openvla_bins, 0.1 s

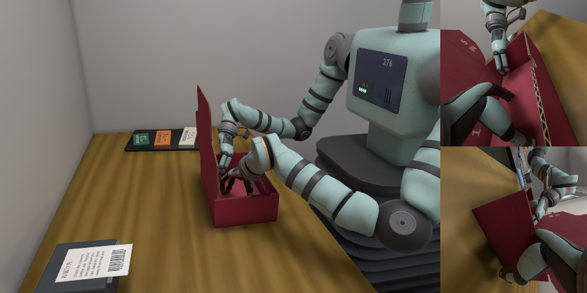R -8 74 965, -43 88 21, 13 29 -95, 34, tips 12 16 104, 17 63 105, 3 63 105. L 48 138 843, -2 91 41, 65 33 -68, 78, tips 13 5 104, 18 -85 105, 3 -87 105. Base. Camera 481, 0 -91 -40

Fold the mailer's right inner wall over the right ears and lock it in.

128 128 128 128 128 128 119 128 128 128 128 128 128 128 128 128 128 128 128 128 128 128 200 128 128 128 128 128 128 128 128 128 128 128 128
